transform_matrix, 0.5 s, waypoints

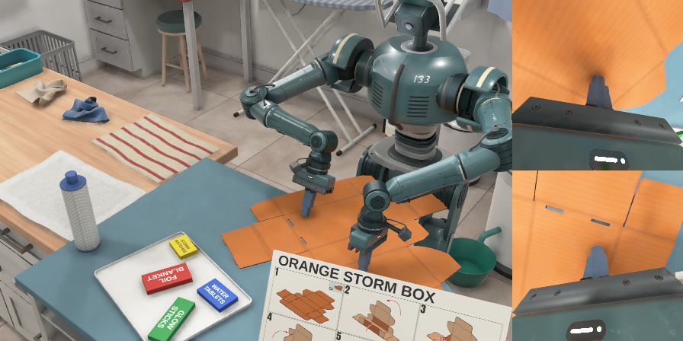R 448 -88 18, 40 0 -92, -1 -100 -1, 0. L 554 164 17, 20 1 -98, 98 -1 20, 0. Base. Camera 1574 720 1086, -63 -55 -55, -64 77 -4
right matrix: 0.916 -0.006 0.402 0.448 -0.008 -1.000 0.002 -0.088 0.402 -0.005 -0.916 0.018; gripper: 0.000
left matrix: 0.006 0.980 0.197 0.554 1.000 -0.008 0.006 0.164 0.008 0.197 -0.980 0.017; gripper: 0.000
base: 0.000 0.000 0.000

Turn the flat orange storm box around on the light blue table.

right matrix: 0.934 -0.001 0.357 0.399 -0.002 -1.000 0.002 -0.089 0.357 -0.003 -0.934 0.005
left matrix: 0.005 0.981 0.195 0.562 1.000 -0.004 -0.005 0.131 -0.004 0.195 -0.981 0.005
